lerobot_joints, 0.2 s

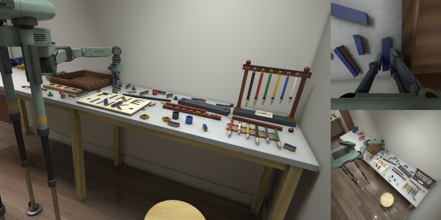R joints -46 91 86 82 89 94 139, 811 45 828, 0 0 -100, -7 100 0, 17. Torso joints 618. Base. Camera -377 -1112 1243, 81 46 -36, 52 -85 8
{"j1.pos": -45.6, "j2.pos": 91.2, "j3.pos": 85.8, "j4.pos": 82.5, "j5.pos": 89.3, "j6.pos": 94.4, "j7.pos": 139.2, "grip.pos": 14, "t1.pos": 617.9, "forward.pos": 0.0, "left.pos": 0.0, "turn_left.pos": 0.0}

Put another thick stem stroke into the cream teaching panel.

{"j1.pos": -45.5, "j2.pos": 92.3, "j3.pos": 85.0, "j4.pos": 82.2, "j5.pos": 88.3, "j6.pos": 95.3, "j7.pos": 139.3, "grip.pos": 0, "t1.pos": 618.0, "forward.pos": 0.0, "left.pos": -0.1, "turn_left.pos": 0.0}
